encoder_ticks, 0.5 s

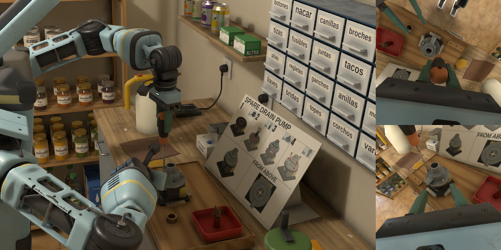R joints 72 54 -86 130 -148 38 44, 420 -78 151, 54 65 -53, 77 -64 1, 56. L joints 116 13 -100 81 -71 88 78, 469 34 267, -1 1 -100, -22 98 1, 32. Torso joints 518. Base. Camera 79 -1225 877, 32 85 -42, 94 -33 3
2872,2661,1070,3522,362,2477,2551,56,3363,2201,909,2970,1241,3049,2936,32,518,0,0,2048

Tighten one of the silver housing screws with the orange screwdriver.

2871,2660,1069,3519,363,2475,2550,56,3318,2213,962,2970,1192,3081,2176,0,519,0,0,2048
